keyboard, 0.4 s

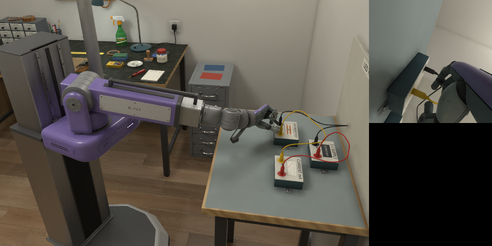R 343 728 1126, 92 34 -20, 22 -2 97, 9, tips 16 27 104, 18 68 105, 7 34 76, -8 30 69, -18 30 61. Base. Camera 800, -2 53 85, 100 3 0

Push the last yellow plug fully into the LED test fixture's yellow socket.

> a23 r66 w6 z23 thumb -2 -12 8 index -3 12 7 middle -1 1 6 ring 0 0 6 little 0 2 2
